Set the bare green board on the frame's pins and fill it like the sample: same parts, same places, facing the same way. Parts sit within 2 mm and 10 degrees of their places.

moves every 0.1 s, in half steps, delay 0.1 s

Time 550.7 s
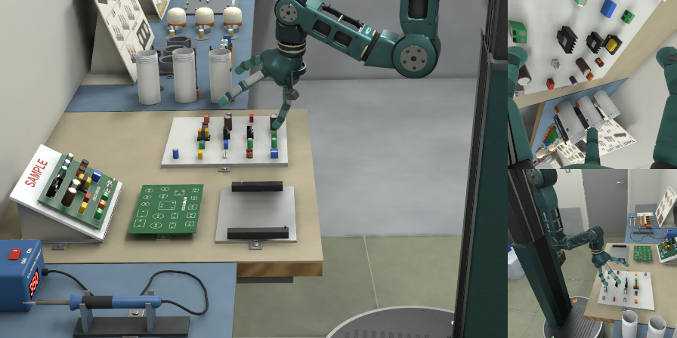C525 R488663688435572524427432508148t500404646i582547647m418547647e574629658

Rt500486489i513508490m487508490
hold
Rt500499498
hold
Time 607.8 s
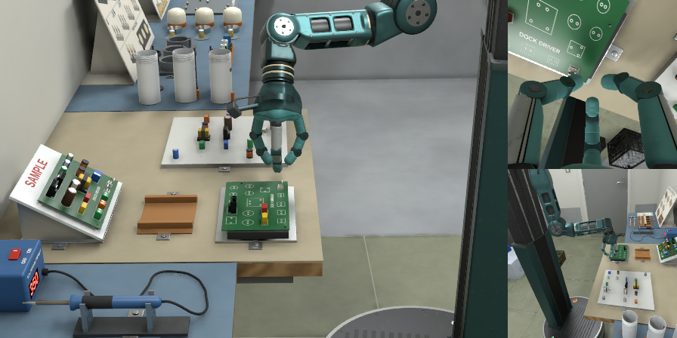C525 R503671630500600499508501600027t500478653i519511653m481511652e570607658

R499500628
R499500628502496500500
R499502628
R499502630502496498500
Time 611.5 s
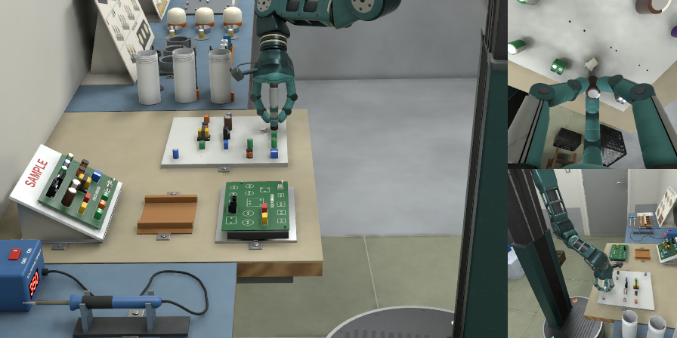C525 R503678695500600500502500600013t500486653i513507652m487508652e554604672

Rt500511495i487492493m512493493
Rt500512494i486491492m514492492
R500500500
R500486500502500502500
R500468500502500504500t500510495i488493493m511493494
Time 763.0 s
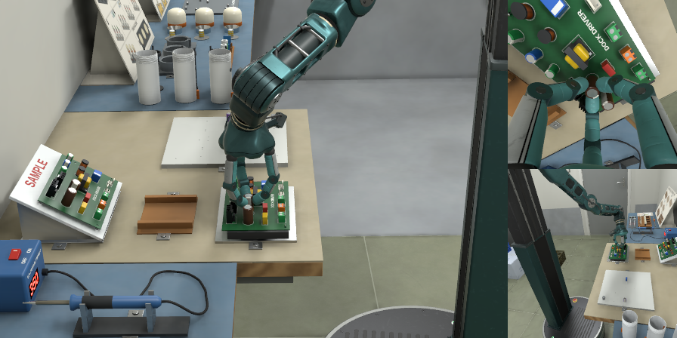C525 R489674591500600500532500405013t500485652i512507652m487507652e534586617

R500502500i489492493m512491492
Ri489492493m512491493
Ri489492493m512491493
Ri490492494m511491493
R500502500t500504498i495496497m505496497
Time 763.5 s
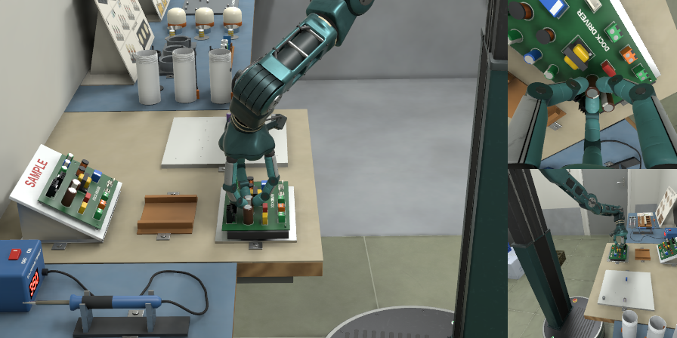C525 R489674591500600500532500405012t500485652i512507652m487507652e533586617

R500504500t500499500i500500501m501500500
Ri501500500m499500500
Rt500499500i501501500m499501500
Rt500498499i502501499m498501499
Rt500497500i502501500m498501500
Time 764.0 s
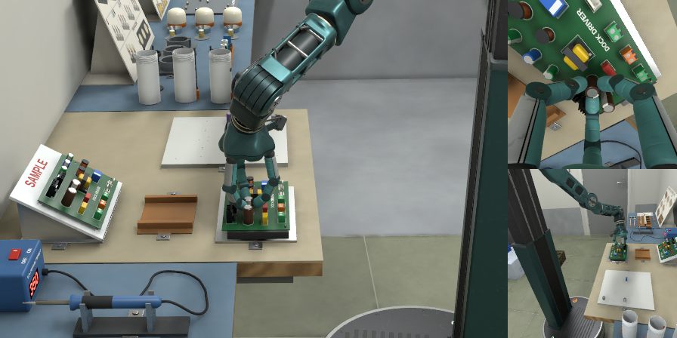C525 R489675591500600500532500405017t500483652i514508652m485509652e533585617

Ri502501500m498501500
Ri502501500m498501500
R500488500t500499500i502501500m498501500
R500470500i502501500
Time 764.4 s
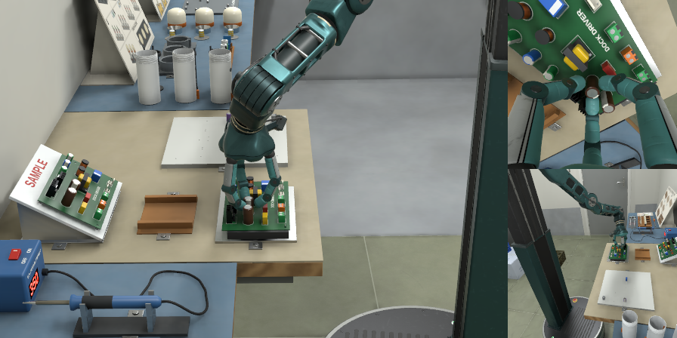C525 R489675591500600500532500405022t500481652i516509652m483510652e534586617

R500446504498498502500t500499500
R503428512498496502500t500499501
R505418524498490504500
R508418540496484506500
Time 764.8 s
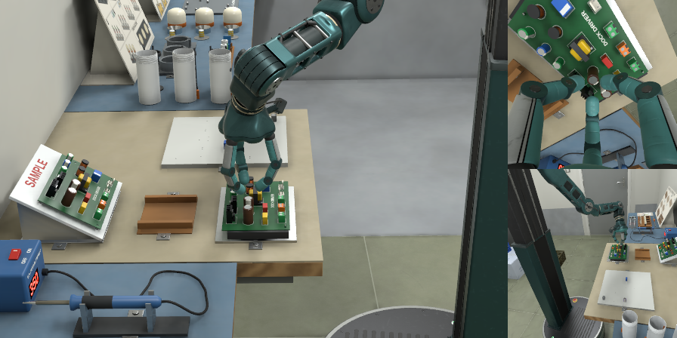C525 R489662592499600499534499406024t500479652i518510652m482510652e540594625

R513420551494480508500
R513420559495476510500
R513422561497476512500
R511438550499480510500
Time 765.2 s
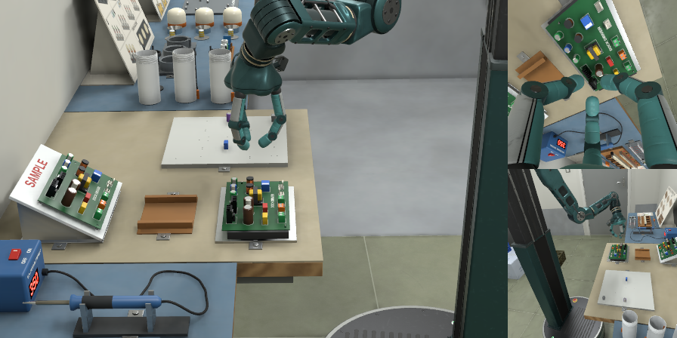C525 R491645603492600494548498412025t500479653i518510652m482510652e550601638

R508458534498486508500
R503480516
hold
R498500500
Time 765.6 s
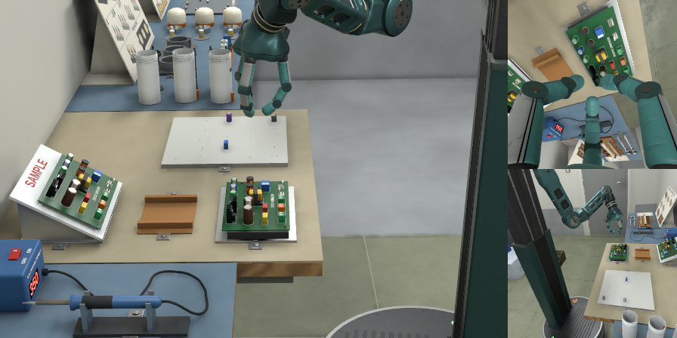C525 R493637609488599492555500417025t500479653i518510652m482510652e553603642

hold
hold
hold
hold
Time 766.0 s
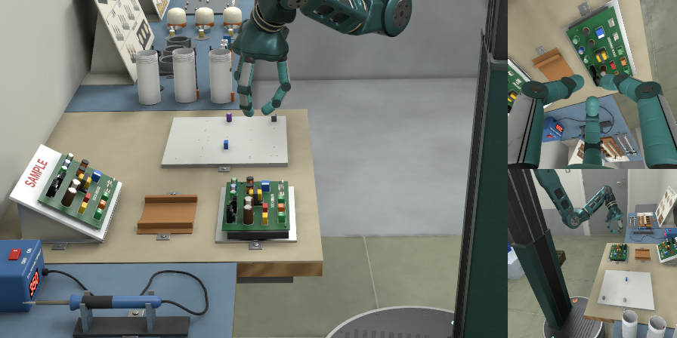C525 R492637609488599492555500417025t500479653i518510652m482510652e553603641

hold
hold
hold
hold
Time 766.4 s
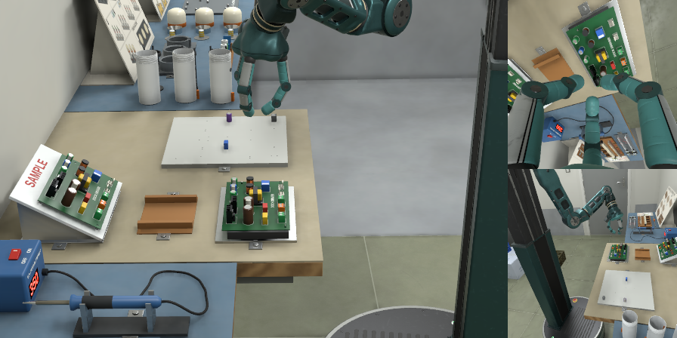C525 R492637609488599492555500417025t500479653i518510652m482510652e553603641

hold
hold
hold
hold
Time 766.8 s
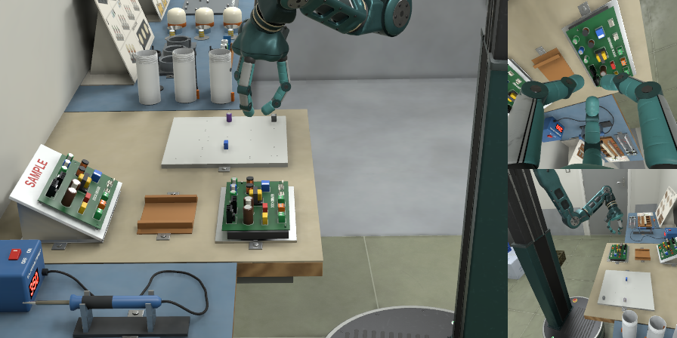C525 R492637609488599492555500417025t500479653i518510652m482510652e553603641

done
